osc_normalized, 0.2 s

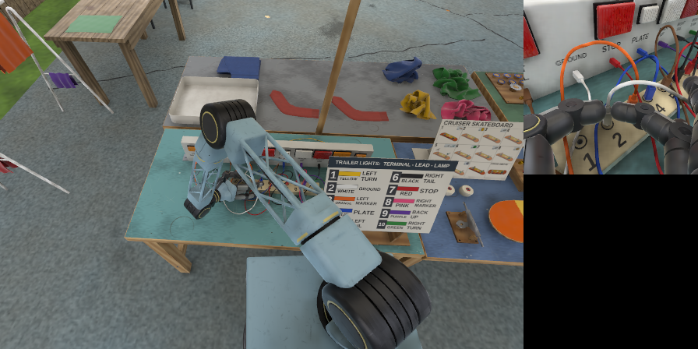R 648 269 917, 69 -64 -36, -68 -73 0, 4, tips 0 -18 158, 30 94 177, 0 10 161, -30 94 176. Base. Head -2 57. Camera 10 202 1912, 55 -2 -83, -3 -100 0

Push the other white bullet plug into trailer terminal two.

[0.000, -0.003, -0.012, 0.000, 0.000, 0.000, 1.00, 0.000, 0.013, -0.006, 0.000, 0.000, 0.000, 0.000, -0.015, -0.009, 0.000, 0.000, 0.000, 0.000, 0.000, 0.000, 0.000, 0.000]
